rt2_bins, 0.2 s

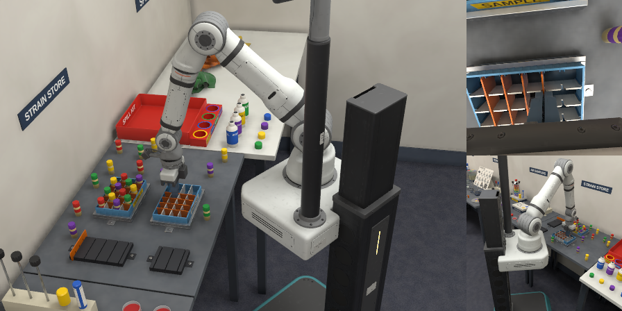R 397 274 41, 0 0 -100, 59 -81 0, 1. Base. Camera -846 1051 1190, 63 -52 -57, -66 -75 -4

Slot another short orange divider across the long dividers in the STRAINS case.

0 128 128 128 128 128 128 209 128 128 128
